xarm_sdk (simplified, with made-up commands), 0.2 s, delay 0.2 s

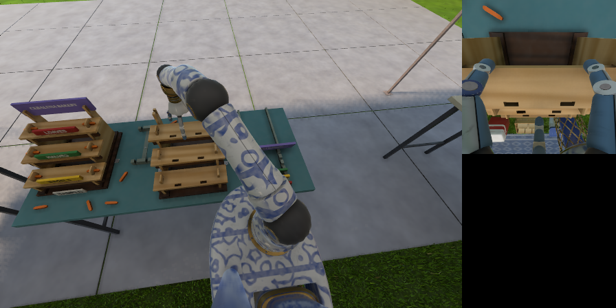R 527 299 221, -1 -1 -100, -50 -87 1, 142, tips 0 -81 146, 70 42 146, -71 41 146. Base. Head -7 60. Camera -62 143 847, 53 -6 -85, -12 -99 0
arm.set_servo_cartesian([527.4, 298.7, 220.6, 179.4, 0.0, -29.9])
arm.set_gripper_position(850)
arm.move_thumb(0.0, -81.4, 145.9)
arm.move_index(70.4, 42.0, 146.3)
arm.move_middle(-70.6, 41.4, 146.2)
base.move(0.0, 0.0, 0.0)
head.move(-7.0, 60.3)

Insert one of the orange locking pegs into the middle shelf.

arm.set_servo_cartesian([521.0, 301.2, 230.8, 179.2, 0.1, -28.7])
arm.set_gripper_position(728)
arm.move_thumb(0.0, -66.7, 146.1)
arm.move_index(59.0, 34.4, 146.5)
arm.move_middle(-58.9, 33.8, 146.4)
base.move(-0.1, 0.0, 0.0)
